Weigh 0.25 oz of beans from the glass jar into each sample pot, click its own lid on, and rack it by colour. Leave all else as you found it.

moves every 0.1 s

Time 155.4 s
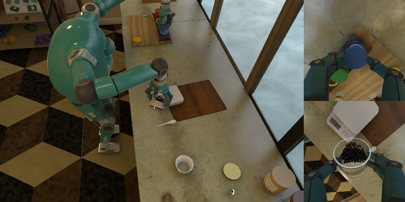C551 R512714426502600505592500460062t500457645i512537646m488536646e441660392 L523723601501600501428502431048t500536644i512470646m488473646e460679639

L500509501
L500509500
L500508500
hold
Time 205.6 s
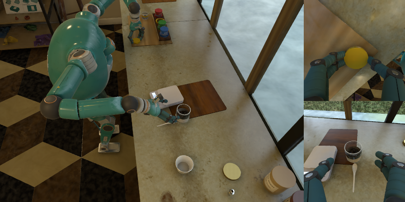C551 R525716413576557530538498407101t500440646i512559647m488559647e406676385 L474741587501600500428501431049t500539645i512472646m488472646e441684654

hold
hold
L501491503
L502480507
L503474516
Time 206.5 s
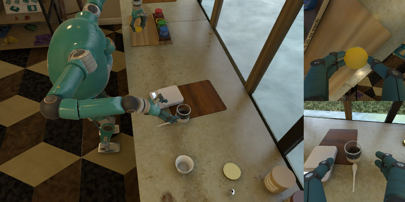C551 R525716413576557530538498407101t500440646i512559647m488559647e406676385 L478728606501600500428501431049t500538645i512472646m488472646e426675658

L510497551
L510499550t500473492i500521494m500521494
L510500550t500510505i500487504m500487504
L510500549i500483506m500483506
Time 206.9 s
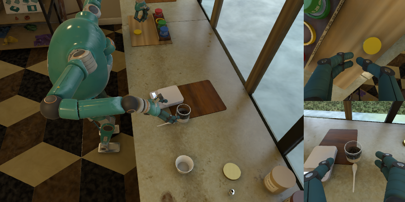C551 R525716413576557530538498407101t500440646i512559647m488559647e406676385 L482727628501600501428501431014t500517641i512486643m488486643e414671659

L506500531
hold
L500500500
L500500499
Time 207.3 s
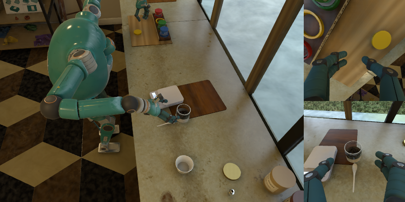C551 R525716413576557530538498407101t500440646i512559647m488559647e406676385 L483727634501600501428501431035t500527645i512474647m488474647e412670659

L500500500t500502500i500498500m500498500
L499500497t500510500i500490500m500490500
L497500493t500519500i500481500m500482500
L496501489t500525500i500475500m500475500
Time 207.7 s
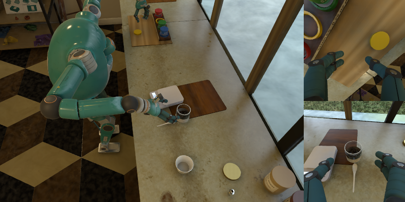C551 R525716413576557530538498407101t500440646i512559647m488559647e406676385 L482727632501600501428502431059t500539645i512463647m488463647e412670659

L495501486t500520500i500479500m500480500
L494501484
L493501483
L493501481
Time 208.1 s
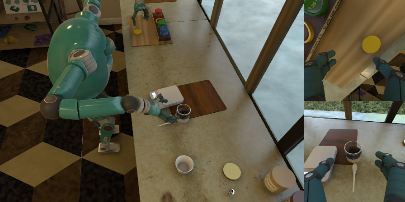C551 R525716413576557530538498407101t500440646i512559647m488559647e406676385 L479728625501600501428502431091t500555645i512446647m488447647e413670659

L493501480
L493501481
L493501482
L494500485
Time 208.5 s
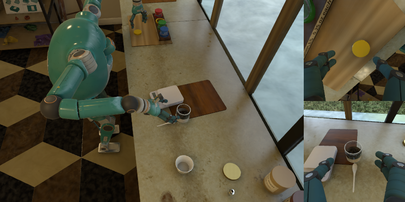C551 R525716413576557530538498407101t500440646i512559647m488559647e406676385 L476728616501600501428502431091t500555645i512446647m488447647e415671659

L495500487
L496500489
L497501491
L498501494
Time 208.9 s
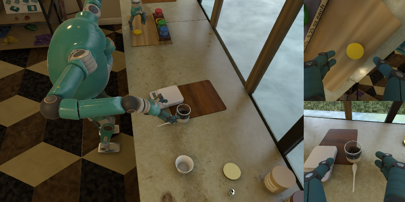C551 R525716413576557530538498407101t500440646i512559647m488559647e406676385 L475728612501600501428502431091t500555645i512446647m488447647e417672659

hold
hold
hold
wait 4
L500511500t500490500i500505500m500505500
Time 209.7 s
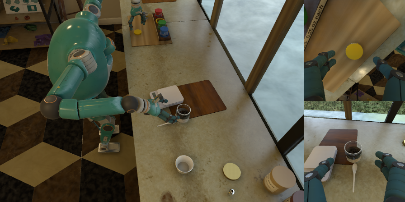C551 R525716413576557530538498407101t500440646i512559647m488559647e406676385 L475729612501600501428502431091t500555645i512446647m488447647e417672659

L500522500t500484500i500511500m500511500
L500524500t500486500i500511500m500511500
L500521500t500493500i500511500m500511500
L500517500i500512500m500512500
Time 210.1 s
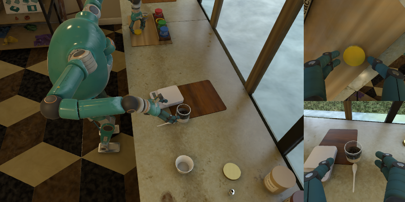C551 R525716413576557530538498407101t500440646i512559647m488559647e406676385 L474739612501600501428502431065t500540645i512458647m488459647e418675660

L500512499t500499500i500512500m500512500
L500506500t500494500i500512500m500512500
Lt500489500i500506500m500505500
Lt500492501i500505500m500506500
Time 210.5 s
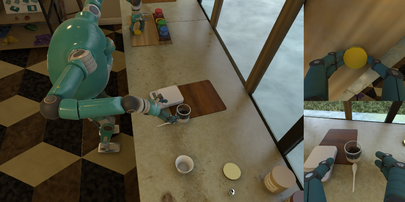C551 R525716413577557530538498407101t500440646i512559647m488559647e406676385 L474741612501600501428501431053t500539646i512468647m488469647e418676660

Lt500495499i500504499m500505499
Lt500485497i500513497m500513497
Lt500474493i500520494m500520494
Lt500471492i500521494m500521494
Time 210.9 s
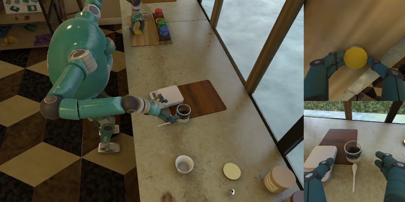C551 R525716413576557530538498407101t500440646i512559647m488559647e406676385 L474741612501600501428501431050t500538645i512470646m488471646e418676660

Lt500470492i500521494m500522494
hold
Lt500471492
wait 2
L501492502
L502481506
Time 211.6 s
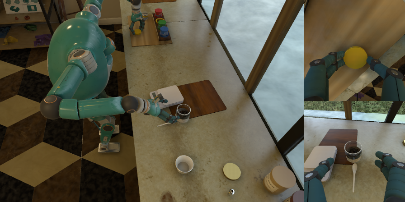C551 R525716413576557530538498407101t500440646i512559647m488559647e406676385 L475738612501600501428501431050t500537645i512470646m488471647e418675660

L504475515
L507475525
L510480536
L512487544
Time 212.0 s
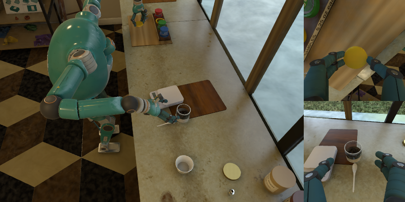C551 R525716413577557530538498407101t500440646i512559647m488559647e406676385 L478729625501600501428501431050t500537645i512470646m488471647e412670659

L513493548
L513496549
L513499548
L512500547
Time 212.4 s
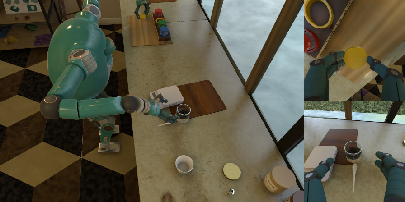C551 R525716413576557530538498407101t500440646i512559647m488559647e406676385 L483727646501600500428501431050t500537645i512470646m488471647e409669659

L511501542
L510501537
L508500529
L506500521
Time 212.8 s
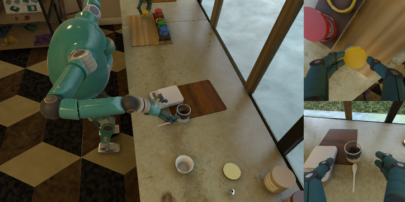C551 R525716413576557530538498407101t500440646i512559647m488559647e406676385 L487727661501600500428501431050t500537645i512470646m488471647e412671660

L503500511
hold
L500500500501500500500
hold
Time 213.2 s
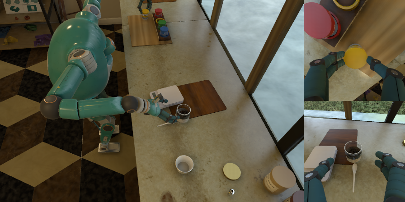C551 R525716413576557530538498407101t500440646i512559647m488559647e406676385 L488727662501600501428502431050t500537645i512470646m488471647e412672660

L500500500501500499500t500466489i500525493m500525492
L497500499506500494500t500456481i500533488m500534487
L494501497510500490500t500455480i500535487m500535486
L495502496509500490500t500455480
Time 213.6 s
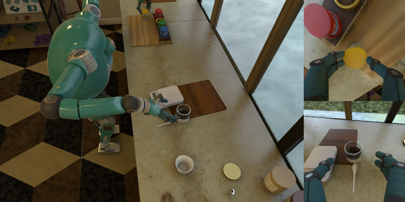C551 R525716413577557530538498407101t500440646i512559647m488559647e406676385 L486728662511599511428516432049t500536645i512470646m488471646e407668659

L498504498506500493500i500536486m500536485
L501504500
L503502502
L503501503
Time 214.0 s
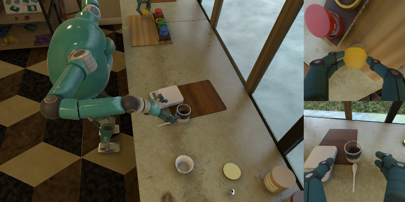C551 R525716413576557530538498407101t500440646i512559647m488559647e406676385 L487729662515598515429521433049t500536645i512470646m488471646e404666658

L503500503
L503500503497500503500
L503501502495500506500
L502503502494500507500
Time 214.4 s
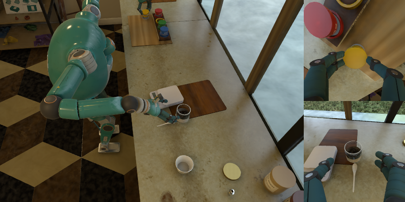C551 R525716413576557530538498407101t500440646i512559647m488559647e406676385 L488729663509599510428514432049t500536645i512470646m488471646e407668659

L502503501494500506500
L501503501494500506500
L501503500495500505500
L500503500498500503500
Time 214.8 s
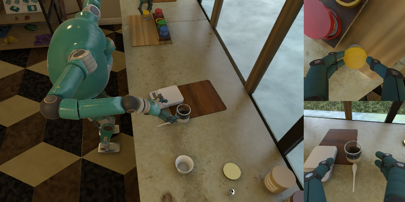C551 R525716413576557530538498407101t500440646i512559647m488559647e406676385 L488731663502600502428502431049t500536645i512470646m488471646e412673660

L500501500
hold
hold
L500504500
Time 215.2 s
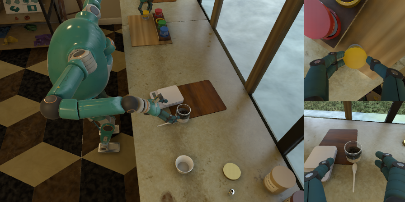C551 R525716413576557530538498407101t500440646i512559647m488559647e406676385 L488731663501600502428502431049t500536645i512470646m488471646e413673660

L500508500
L500510500
L500513500e501500500
L500514500e501500500
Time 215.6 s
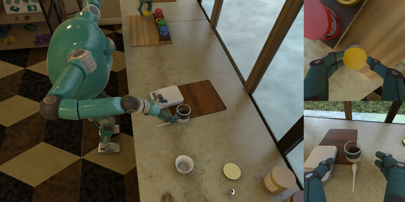C551 R525716413577557530538498407101t500440646i512559647m488559647e406675385 L488732663502600502428503431048t500536644i512470646m488471646e413673660

L500514501e501501500
L500514501499500501500
hold
hold
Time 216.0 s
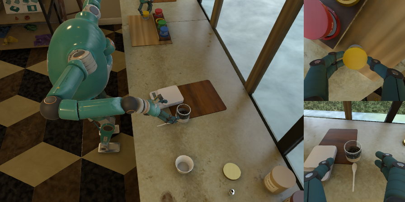C551 R525716413576557530538498407101t500440646i512559647m488559647e406676385 L488733663502600502428503431048t500536644i512470646m488471646e413673660

hold
L500504500
L500494500
L500483500
L500474500
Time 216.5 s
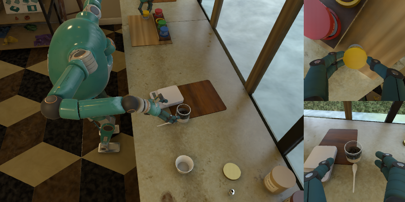C551 R526716413576557530538498407101t500440646i512559647m488559647e406676385 L488730663501600501428502431048t500536644i512470646m488471646e413672660

L499480500
hold
hold
hold
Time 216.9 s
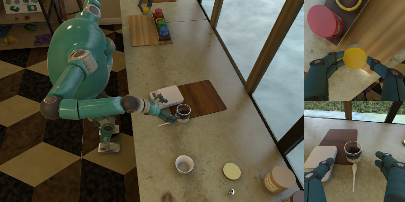C551 R525716413577557530538498407101t500440646i512559647m488559647e405676385 L488725663501600501428502431048t500536644i512470646m488471646e413672660

hold
hold
L501489499
L503478497
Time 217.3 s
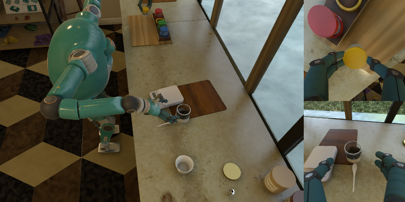C551 R525716413577557530538498407101t500440646i512559647m488559647e405676385 L488723663501600501428502431048t500536644i512470646m488471646e413672660

L511471492
L519471485
L530478477
L538487471
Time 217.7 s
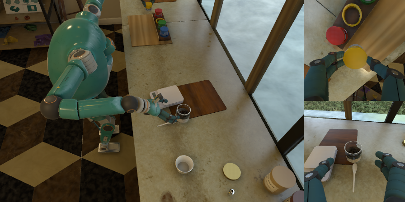C551 R525716413577557530538498407101t500440646i512559647m488559647e406676385 L496711657502600501428502431048t500536644i512470646m488471646e424674658

L541498469e546509486
L539506469e541507484
L533516474
L525524481
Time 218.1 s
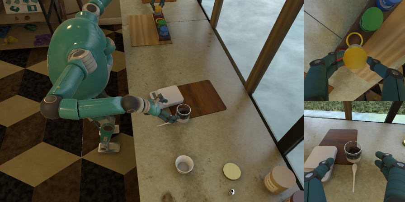C551 R525716413577557530538498407101t500440646i512559647m488559647e406675385 L513713645501600502427502431048t500536644i512470646m488471646e442678652

L514525490
L506521495
L502513498
hold
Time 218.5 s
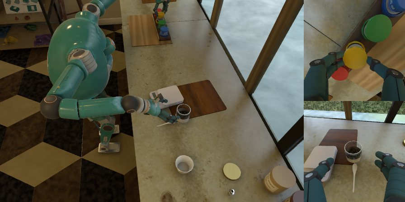C551 R525716413576557530538498407101t500440646i512559647m488559647e406675385 L517722642501600502428502431048t500536644i512470646m488471646e445682651

hold
hold
hold
hold
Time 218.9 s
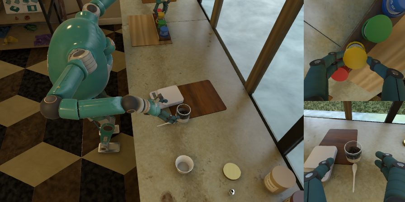C551 R525716413576557530538498407101t500440646i512559647m488559647e406675385 L517722642501600502428502431048t500536644i512470646m488471646e445682651

L499503502499500500500
L499506503
L500508502
L500509501
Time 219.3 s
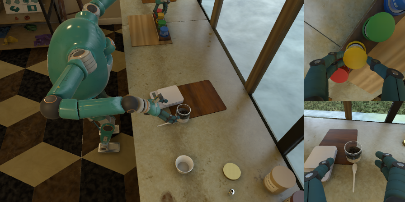C551 R525716413576557530538498407101t500440646i512559647m488559647e406675385 L517724643501600501428502431048t500536644i512470646m488471646e444683652

L500510500
L500508500
L500505500
hold
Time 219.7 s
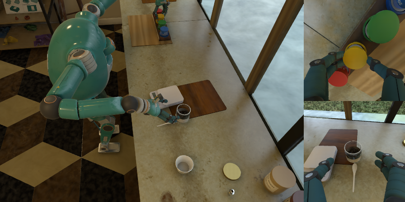C551 R525716413577557530538498407101t500440646i512559647m488559647e406675385 L517726642502600501427502431048t500536644i512470646m488471646e444684652

hold
hold
L500502501t500463487i500530490m500529490
L500501501t500485497i500512498m500512498
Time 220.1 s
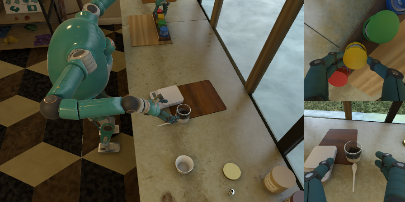C551 R525716413576557530538498407101t500440646i512559647m488559647e406675385 L517726642502600501428502431048t500536644i512470646m488471646e444684652

L500499501t500501500i500499500m500499500
L499497501t500502500i500498500m500498500
L499492500t500502500i500497500m500497500
L500486500t500503500i500497500m500497500
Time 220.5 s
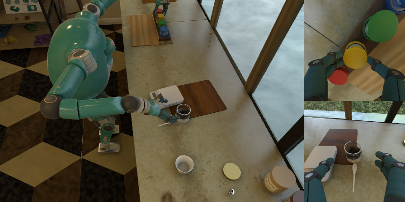C551 R525716413576557530538498407101t500440646i512559647m488559647e406675385 L517725643501600501427501431054t500539644i512467647m488468646e444683652

L499478499t500511501i500486500m500485500
L496472498t500514501i500485500m500484500
L490469495t500508501m500487500e493483501
L483473492t500502500e489480503
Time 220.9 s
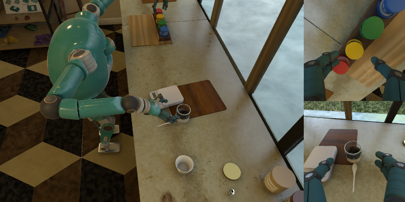C551 R525716413576557530538498407101t500440646i512559647m488559647e406676385 L515713641502600501428502431080t500551645i512454647m488454647e444678651

L481482491i500498500
L483491491
L490500495t500499500
hold
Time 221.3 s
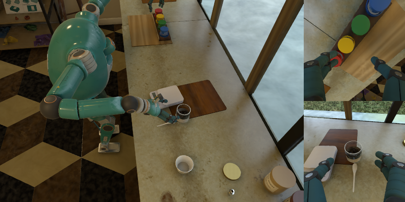C551 R525716413576557530538498407101t500440646i512559647m488559647e406675385 L508709638501600501428502431080t500549645i512452647m488452647e439674653

L500500500
hold
hold
hold
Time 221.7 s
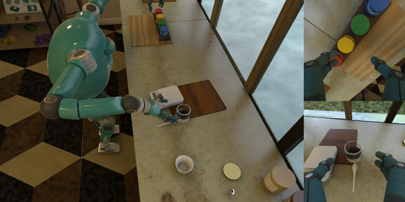C551 R525716413576557530538498407101t500440646i512559647m488559647e406675385 L508709638501600501428501431080t500549645i512452647m488452647e439674653

hold
hold
hold
hold
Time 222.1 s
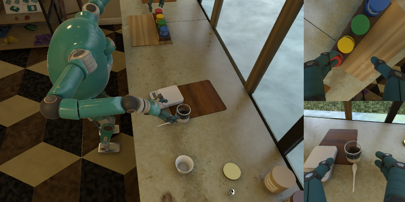C551 R525716413576557530538498407101t500440646i512559647m488559647e406675385 L508709638501600501428501431080t500549645i512452647m488452647e439674653

done
